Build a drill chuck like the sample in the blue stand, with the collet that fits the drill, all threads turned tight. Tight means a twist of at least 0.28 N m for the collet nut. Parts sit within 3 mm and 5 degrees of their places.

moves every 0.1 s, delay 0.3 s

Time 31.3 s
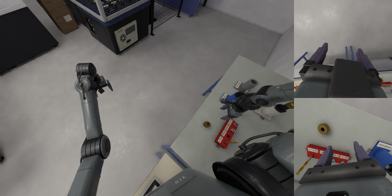C564 R637672299500600500527500596066e631529279 L428647328500600500589500546094e447618244

R479516484500489500500
R490510492500494500500
R497504498
R500501500
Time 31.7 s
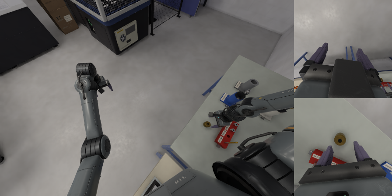C564 R621685286500600500498500600066e635540281 L428647328500600500589500546094e448618244

hold
hold
R500512500
R500523500500500500460
R499524499500500500460
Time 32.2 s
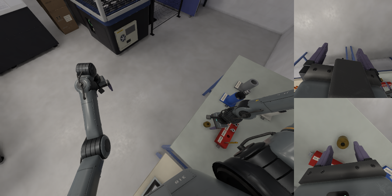C564 R619687284500600500494500600066e636543281 L428647328500600500589500546094e447618244

R500518500500500500460
R501510501
R500503500500500500460
R500500500500500500460
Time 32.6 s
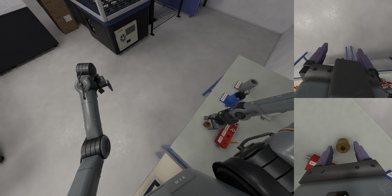C564 R619694284500600500494500600066e639551281 L428647328500600500589500546094e447618244

R500500500500500500490
R500500500500500500490
R500500500500500500490
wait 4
R505487504500498500500
R512474509500495500500
R523467519500494500500
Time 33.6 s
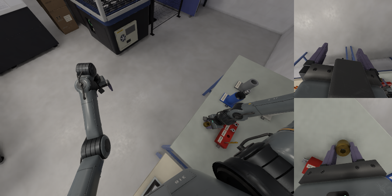C564 R619697284500600500494500600043e640554280 L428647328500600500589500546094e447618244

R531465525499495500500
R536464528499496500500
R537465529500496500500
R538466529500496500500
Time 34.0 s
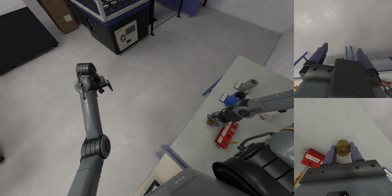C564 R625688289500600500488500599043e636543282 L428647328500600500589500546094e447618244

R538466529500496500500
R538466530500496500500
R538467530500496500500
R538467530501496500500
